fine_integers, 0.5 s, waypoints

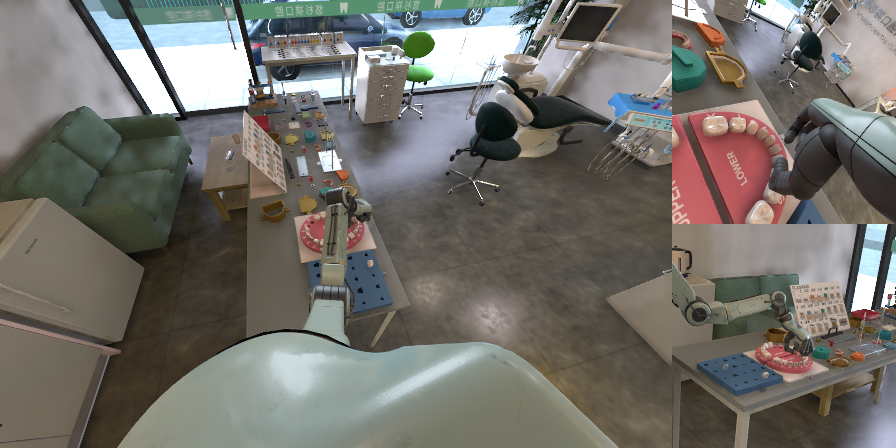R 562 -472 54, -4 2 -100, 13 -99 -2, 16, tips 23 32 129, 23 81 131, 8 53 86, -13 50 76. Base. Head -35 52. Camera 93 -43 835, 51 -35 -78, -57 -82 0
56191,-47152,5359,-31134,-2113,545,1600,2259,3172,12897,2321,8068,13064,832,5297,8643,-1333,4993,7620,0,0,0,-6036,8999

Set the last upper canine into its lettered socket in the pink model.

39295,-41384,3706,-30276,5977,3018,1646,2266,3192,12904,2309,8089,13077,830,5238,8990,-1336,4834,7909,-6,0,-5,-6022,8995
